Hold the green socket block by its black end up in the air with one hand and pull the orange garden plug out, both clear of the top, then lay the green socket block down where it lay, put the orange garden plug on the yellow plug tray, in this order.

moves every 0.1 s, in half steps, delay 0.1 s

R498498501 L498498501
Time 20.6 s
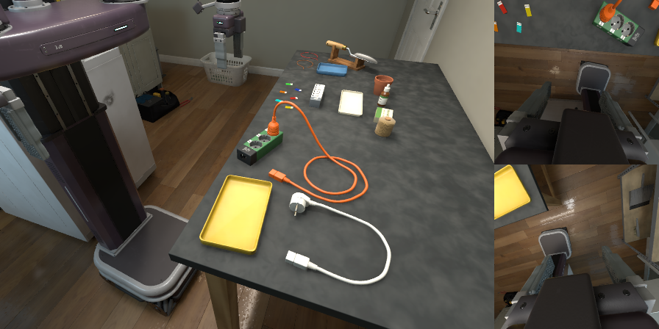C541 R424554305500600500458500409094e398445342 L487571452501600500458500409094e461449456

R505504509499498498500 L502502499499500496500
R515512522501492496500 L507506496498498488495
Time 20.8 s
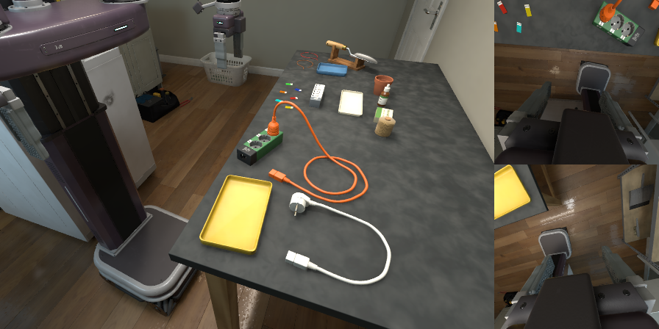C541 R424554305500600500458500409094e398445342 L487571452501600500458500409094e461449456

R529522541502484493500 L512510490495496478500
R542532556501478491497 L519514486493496471497
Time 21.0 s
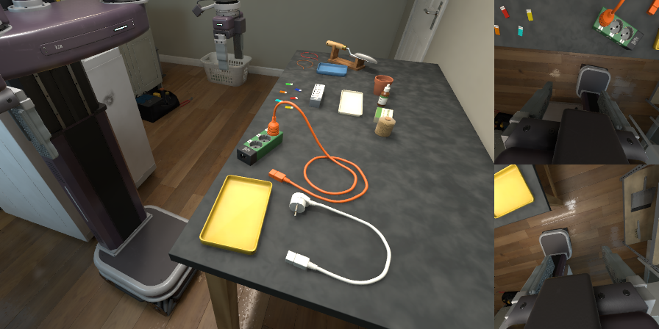C541 R427556308502600500462501408094e399445343 L488572451507600499459502409089e461449456

R553540569502472487500 L522516483491494465500e507514489
R560546578504468484500 L523514480490494461496e512518486
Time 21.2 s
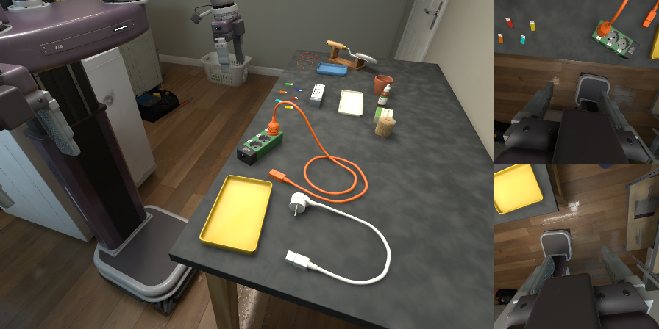C541 R432560314505600501470503405091e401446344 L491574450518598497461504408086e461450455

R563548581504468484500 L524514476488494462500
R563548581504468484500 L523516478486494462497
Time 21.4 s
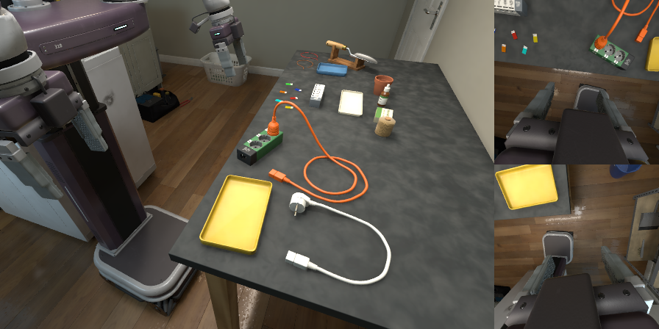C541 R439566323510599503482505402091e405449345 L493575447531595494464506407082e462452453

R563546583504468484500 L523514478486494462500
R563546583504466484497 L523512480484494463497
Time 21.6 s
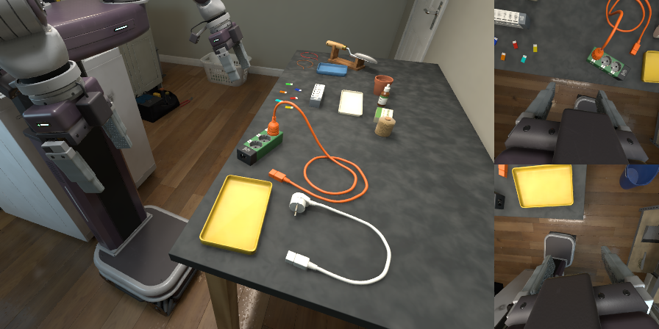C541 R445571331514599506494507400091e410452347 L496577445544589490466506406079e464455452

R563546583505466484500 L523512480484496461500
R563546583505468484497 L523512478482498462496
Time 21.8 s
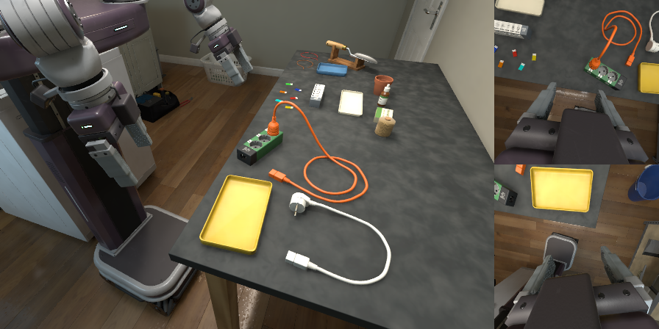C541 R452576340518598509507508401088e414457351 L499578442555582487469505405076e466460450

R563544583505468482500 L520512477482502464500
R563544583505466482500 L520512477481504464496
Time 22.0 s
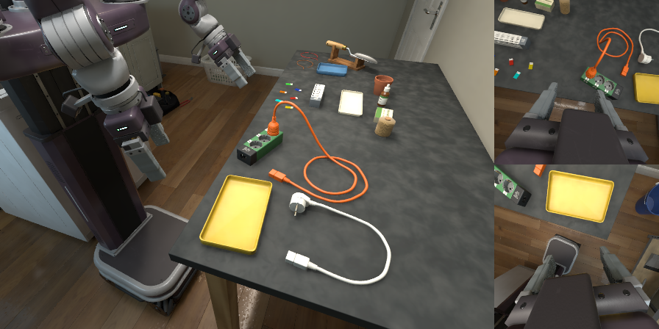C541 R459582348521597513518509402087e418463354 L501580440566573482470503405072e468467449

R561546582503466482500 L520512477481506464500
R561546584504468484500 L520512475482508464497
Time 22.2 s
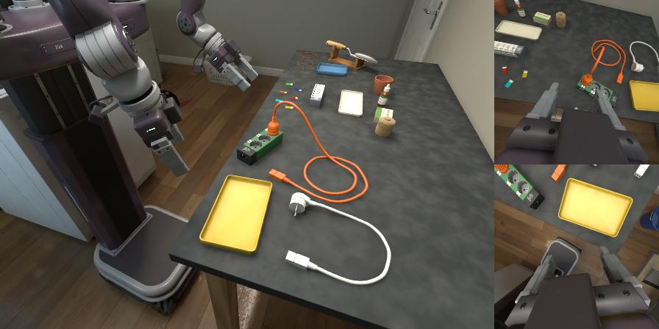C541 R466587357525595517531508405087e420469358 L504581437574563476469501405068e470475448

R563546583505468484500 L520512475484512463500
R563546583505466484497 L517512474485518465497
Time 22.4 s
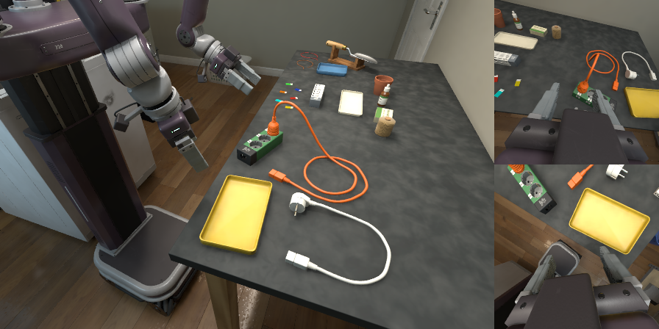C541 R473592366527594521542507410087e423476362 L506583435581551471466499406065e472484448

R561544584505466482500 L513510475484520467500
R561544584505468482500 L511510476484520469500
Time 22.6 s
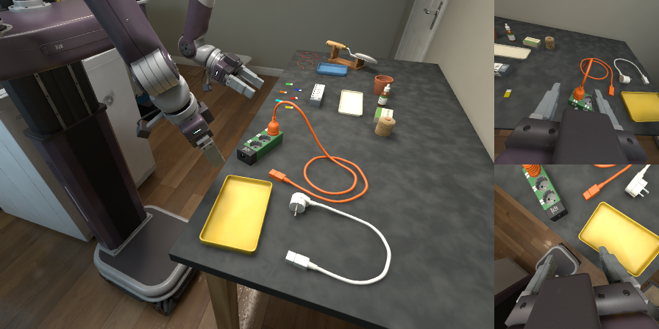C541 R480597374529592526554506416084e426484366 L508584432584540463460499408062e474493450

R556542579505470484500 L511508480488518474500
R554540573504472484500 L507506483492516480500
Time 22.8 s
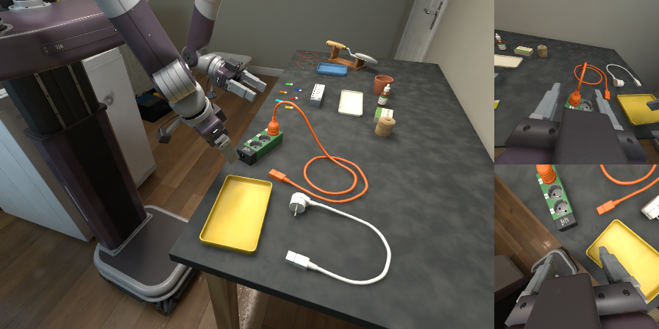C541 R486602383531590530563504423084e429491370 L510586430585529455454499411062e475501452

R544532560502476487500 L503502491496510487500
R533522544503482489500 L499500496498504494497
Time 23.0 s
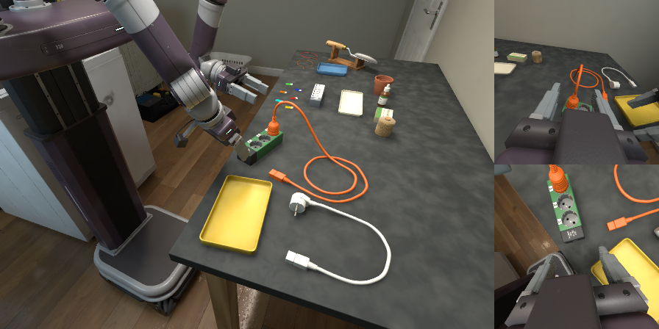C541 R492607391532588534571502429084e431499373 L511586428584522450449500414062e475506455

R518512526502490493500 L497498499500502500497
L497498499500500500500
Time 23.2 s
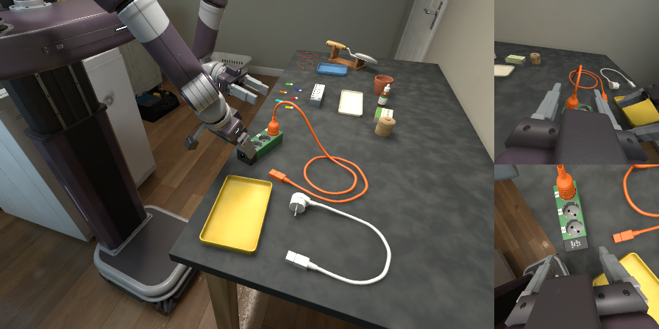C541 R495609395532587537575500434084e433504375 L511586428584521450448500414059e475507455

R501498502501498497500
hold
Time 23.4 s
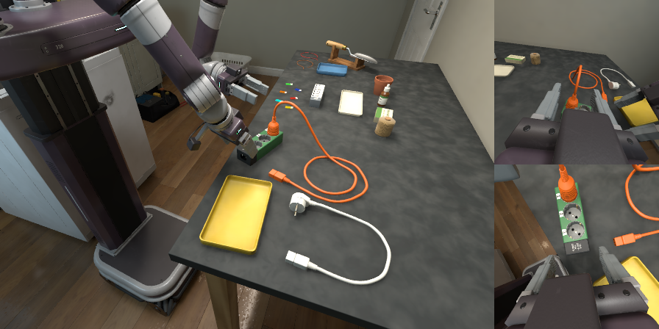C541 R495609395532587537575500434084e433505375 L511586428584521450448500414059e475507456

R497498499
hold
hold
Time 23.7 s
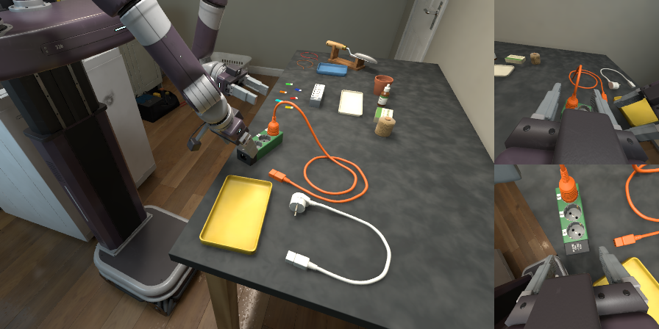C541 R495609395533587538576500435084e433505375 L511586428584521450449500414059e475507455

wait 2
L496498499
R497496499 L494496500
R496496499
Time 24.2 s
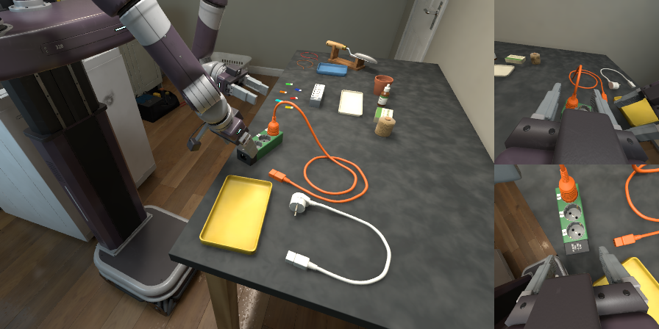C541 R495609395533587538576500435084e433505375 L511586428584521450449500414059e475507455

hold
R497498499 L497498499
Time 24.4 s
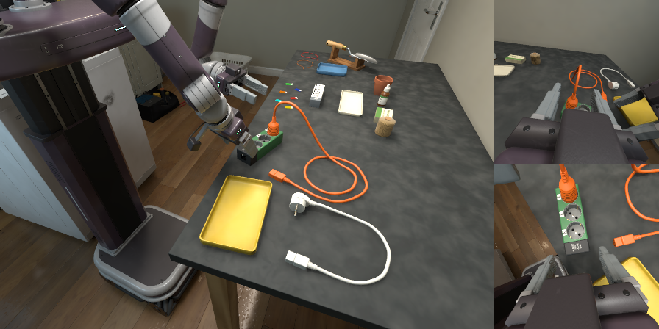C541 R495609395533587538576500435084e433505375 L510586428584521450449500414059e475507455

hold
R500500500
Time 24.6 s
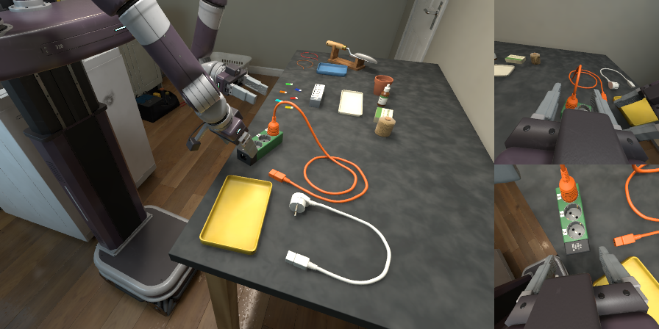C541 R495609395533587538576500435084e433505375 L510586428584521450448500414059e475507455

R501508504
R504520507500500500496
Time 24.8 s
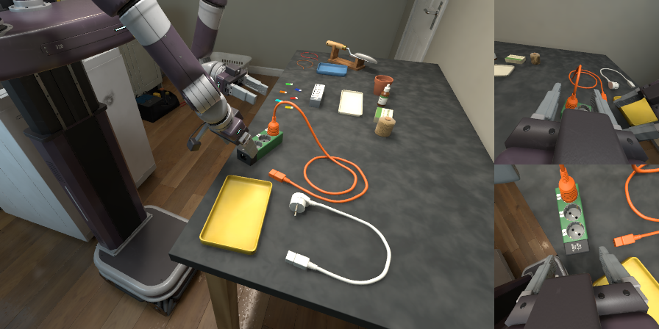C541 R496609395533587538576500435084e433505375 L510586428584521450449500414059e475507455

R508536512
R514544517500500500490
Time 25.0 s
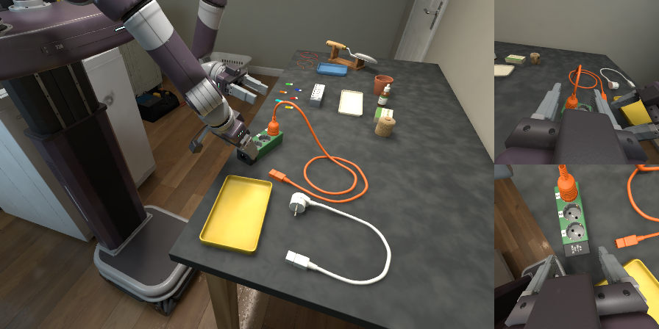C541 R497612396532587538576500435080e434507376 L510586428584521450449500414059e475507455

R511538515
R507524508
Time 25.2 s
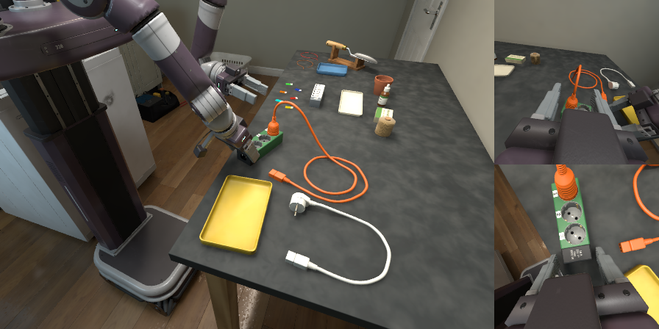C541 R498617398532587538576500435072e436512377 L510586428584521450449500414059e475507455

R501510504
hold
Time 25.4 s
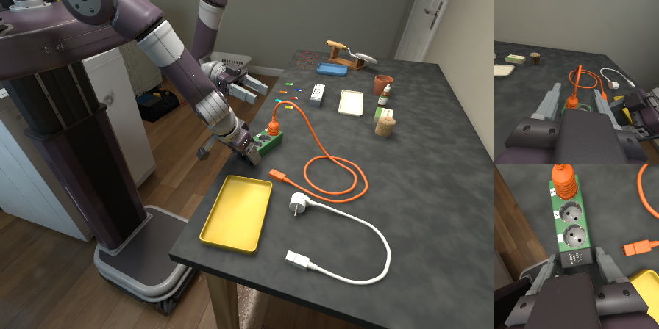C541 R499620399532587538576500435072e436516377 L511586428584521450449500414059e475507455

hold
R497498499502500499460
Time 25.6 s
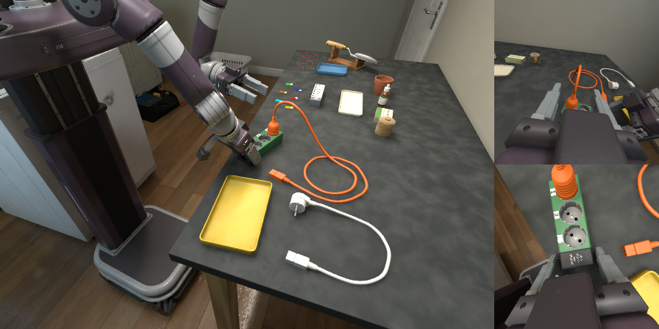C541 R499620399532587538576500435072e436516377 L510586428584521450449500414059e475507455

R497498499502500499460
R496498499500500500460
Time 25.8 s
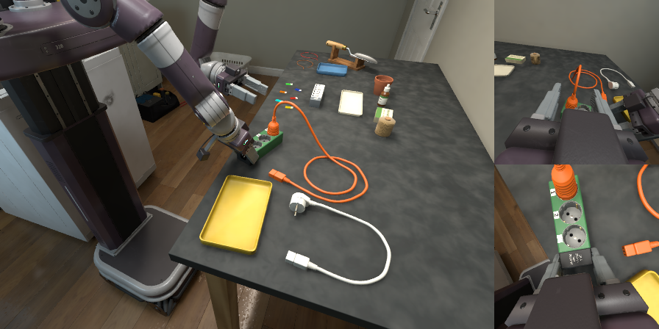C541 R499620399532587538576501435054e436516377 L510586428584521450449500414059e475507455

R497498499499500498490
R497498499500500500490
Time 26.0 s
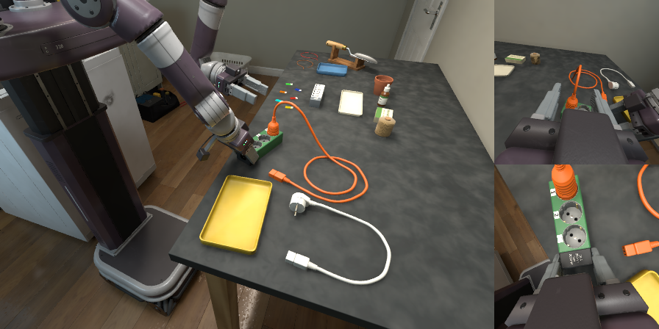C541 R499620399533587538576500435055e436516377 L511586428584521450449500414059e475507455

R497498499500500500490
hold
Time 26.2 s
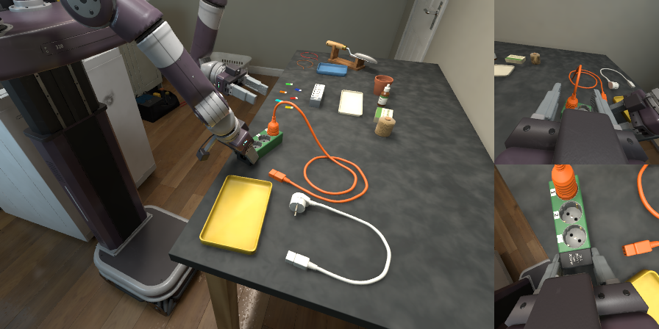C541 R499620399532587538576500435055e436516377 L510586428584521450449500414059e475507455

hold
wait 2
R498490501
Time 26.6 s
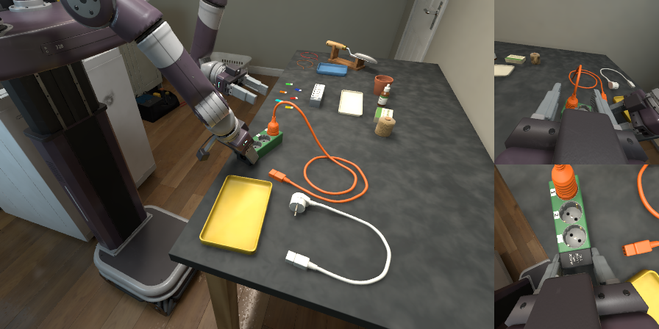C541 R499620399532587538576500435055e436516377 L510586428584521450448500414059e475507455

R498478501
R502456499503498501500
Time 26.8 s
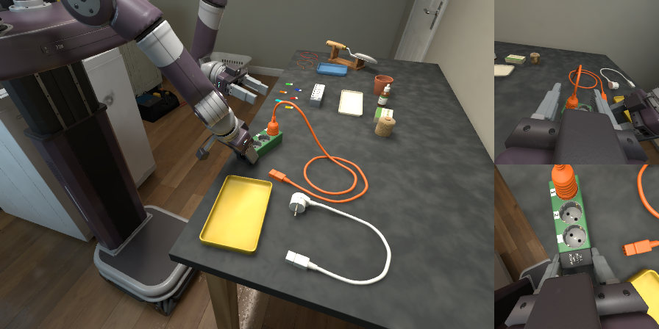C541 R499619399532587538576500435055e436516377 L511586428584521450449500414059e475507455

R502442499506494505500
R508432498510488512500
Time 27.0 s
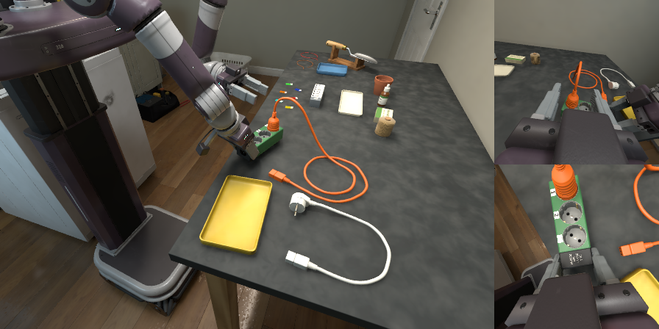C541 R499614399531587539576502436055e436512377 L511586428584521450448500414059e475507455

R510432497514482517500
R509440495515484516500
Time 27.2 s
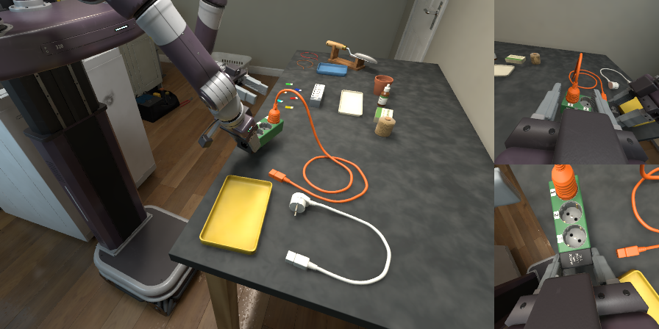C541 R500607399524587543580508440055e438507376 L510586428584521450449500414059e475507455

R506450494512486513500
R505464494509490510500
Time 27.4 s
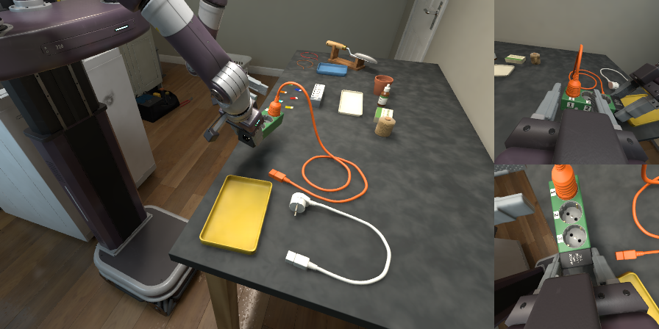C541 R501601398516586548582516445055e441504374 L511586428584521450449500414059e475507455

R501478497506494506500
R497488499
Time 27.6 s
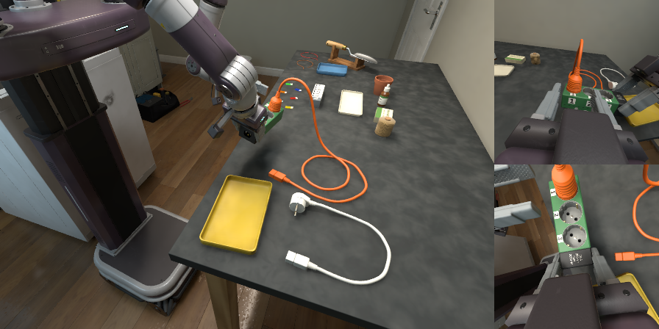C541 R502598398511585551583520449055e443504373 L511586428584521450448500414059e475507455

hold
hold
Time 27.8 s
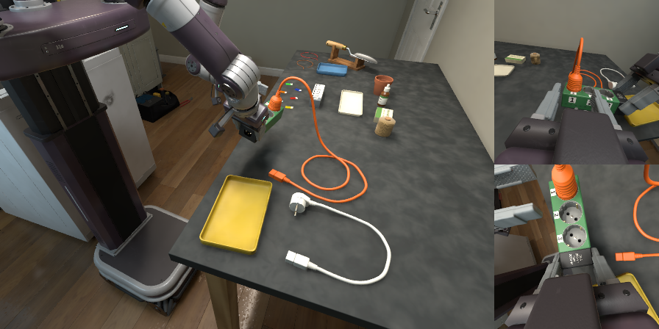C541 R502598398510585551583521449055e443504372 L511586428584521450449500414059e475507455

hold
R499496498503500497500 L512500492
L526504483
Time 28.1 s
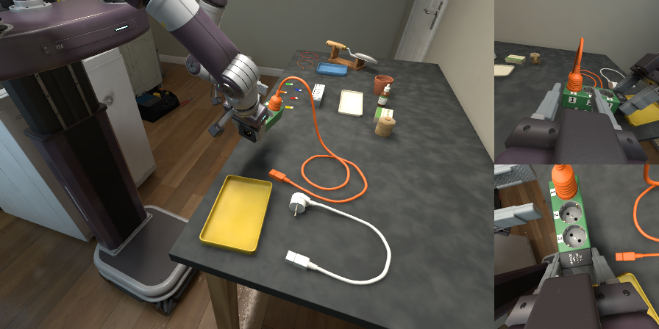C541 R502598398510585551583521449055e443504372 L510586428584521450449500414059e475507455

L544510474497502499500
L556512466497504499493
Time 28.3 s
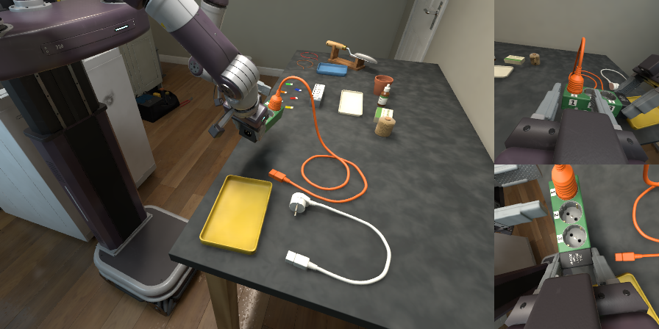C541 R502598398511585552584521449055e443504372 L514587426584521450449500414059e475507454

L548514473
R496496501 L528512481
